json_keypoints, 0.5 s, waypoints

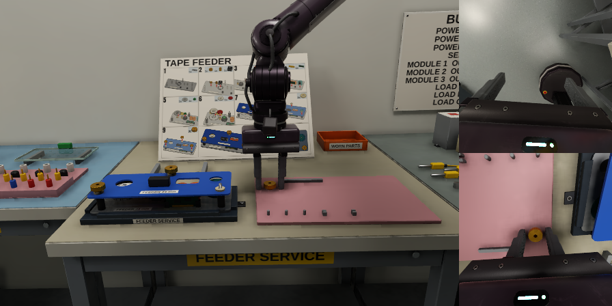R 363 -271 21, 0 0 -100, 77 64 0, 36. L 486 355 158, 0 0 -100, 0 -100 0, 110. Base. Camera -14 278 307, 63 -71 -31, -76 -65 -4
{"right": {"points": [362.5, -270.6, 141.1, 341.5, -288.3, 21.0, 384.3, -252.8, 21.1]}, "left": {"points": [486.2, 355.1, 278.0, 485.9, 289.9, 158.1, 485.9, 419.9, 157.9]}, "base": [0.0, 0.0, 0.000]}

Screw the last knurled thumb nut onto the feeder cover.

{"right": {"points": [362.4, -270.2, 141.2, 355.1, -276.5, 21.2, 370.5, -263.8, 21.2]}, "left": {"points": [486.0, 355.1, 278.0, 485.9, 290.0, 158.1, 485.9, 420.0, 158.0]}}
